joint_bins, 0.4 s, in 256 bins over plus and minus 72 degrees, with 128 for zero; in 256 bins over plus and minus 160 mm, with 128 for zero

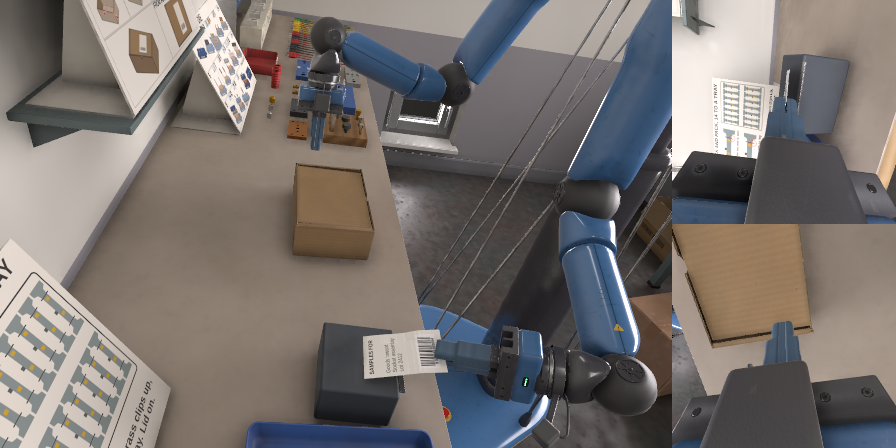R joints -9 17 94 16 -108 -77, 523 -89 142, 0 26 -97, 100 2 1, 0. L joints 79 -7 87 -105 96 -11, 344 438 111, 91 -33 -23, -22 8 -97, 0. Torso joints 752. Base. Camera 595 841 623, -13 -79 -59, -99 5 15

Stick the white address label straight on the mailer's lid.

128 128 128 128 128 128 0 141 128 123 135 144 122 1 128 128 128 128
